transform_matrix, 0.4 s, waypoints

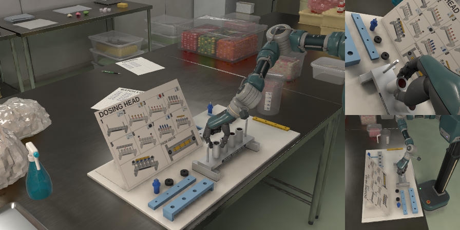R 503 84 118, 0 1 -100, 94 35 0, 24, tips 15 27 124, 24 66 126, 6 65 125, -10 42 56, -22 42 51. Base. Camera 63 1232 861, 43 -78 -45, -88 -47 -1
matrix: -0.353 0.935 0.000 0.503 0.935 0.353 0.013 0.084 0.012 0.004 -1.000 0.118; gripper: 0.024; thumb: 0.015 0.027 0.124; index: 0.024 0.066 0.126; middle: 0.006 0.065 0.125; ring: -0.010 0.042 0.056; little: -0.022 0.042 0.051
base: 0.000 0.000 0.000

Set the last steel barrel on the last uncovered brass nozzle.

matrix: -0.353 0.936 -0.001 0.503 0.935 0.353 0.021 0.084 0.020 0.007 -1.000 0.114; gripper: 0.009; thumb: 0.017 0.048 0.118; index: 0.022 0.054 0.122; middle: 0.006 0.054 0.121; ring: -0.010 0.041 0.057; little: -0.021 0.041 0.051
base: 0.000 -0.001 0.000
